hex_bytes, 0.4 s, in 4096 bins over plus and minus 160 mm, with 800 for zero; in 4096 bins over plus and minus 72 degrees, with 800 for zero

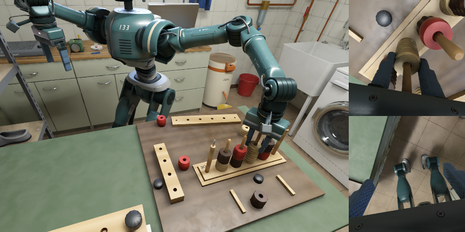R -413 276 649, 0 100 0, -81 0 58, 110. L 286 437 419, 0 100 -1, -75 1 66, 37. Base. Camera 544, 3 61 79, 100 -4 0

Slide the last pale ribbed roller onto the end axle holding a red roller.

8008008008008008000008067FD63B80080080086D800800800
